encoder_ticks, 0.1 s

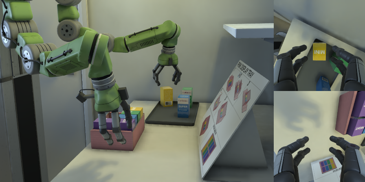R joints 35 -3 54 54 149 135 10, 490 -384 107, 15 27 -95, -2 96 27, 56, tips 19 -36 146, 18 36 147, -18 37 147, -18 -36 146. L joints 7 0 57 50 41 -143 -111, 515 314 125, -11 24 -97, 91 42 0, 69, tips 18 42 146, 18 -42 147, -18 -42 147, -18 42 147. Torso joints 761. Base. Camera 745 -1184 405, -24 95 -21, 97 24 -2
2441,2015,2663,2662,3740,3580,2166,56,19,-36,146,18,36,147,-18,37,147,-18,-36,146,2129,2049,2691,2616,2513,420,784,69,18,42,146,18,-42,147,-18,-42,147,-18,42,147,761,0,0,2048

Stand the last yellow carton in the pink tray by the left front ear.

2441,2016,2663,2662,3740,3580,2166,56,19,-36,147,18,36,147,-18,37,147,-18,-36,147,2127,2057,2662,2621,2492,450,768,63,18,39,146,18,-39,147,-18,-39,147,-18,39,147,761,0,0,2048
